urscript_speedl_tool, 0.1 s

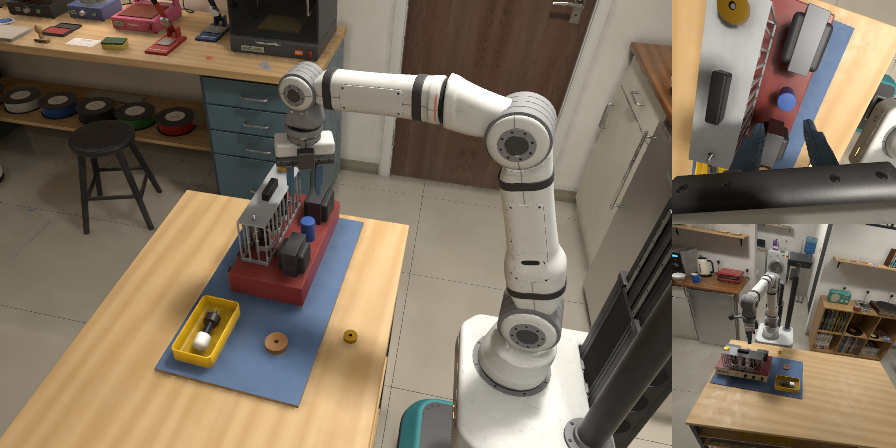R -50 628 848, 0 100 1, 99 0 14, 42. Base. Camera 1698, 1 65 76, 100 -2 0

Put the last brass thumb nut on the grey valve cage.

speedl(in_tool([-0.174, 0.031, 0.042, -0.02, -0.03, -0.70]), a=5)
rq_move(157)
set_base([0.000, 0.000, 0.00])
